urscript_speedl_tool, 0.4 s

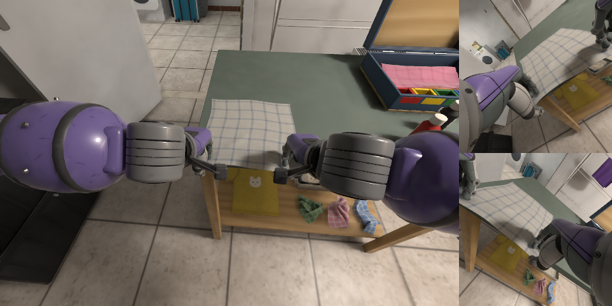R 139 381 250, 1 100 6, 3 -6 100, 22, tips 16 33 123, 21 65 124, 4 75 125, -13 68 122. L -61 381 267, 1 100 6, -14 6 -99, 32, tips 15 -23 124, 21 -71 126, 4 -70 125, -13 -71 122. Base. Head 5 52. Camera 395, 0 79 62, 100 0 0

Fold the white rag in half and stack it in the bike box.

speedl(in_tool([0.000, -0.001, 0.010, -0.53, -0.01, 0.02]), a=5) # right
rq_move(172) # right
set_thumb([-0.003, -0.036, 0.009]) # right
set_index([0.000, 0.025, 0.004]) # right
set_middle([0.000, -0.009, 0.003]) # right
set_ring([0.000, 0.009, 0.000]) # right
speedl(in_tool([-0.001, 0.002, 0.013, 0.53, -0.02, 0.00]), a=5) # left
rq_move(174) # left
set_thumb([0.000, 0.000, 0.000]) # left
set_index([0.000, 0.000, 0.000]) # left
set_middle([0.000, 0.000, 0.000]) # left
set_ring([0.000, 0.000, 0.000]) # left
set_base([0.000, 0.000, 0.000])
set_head([0.00, 0.00])
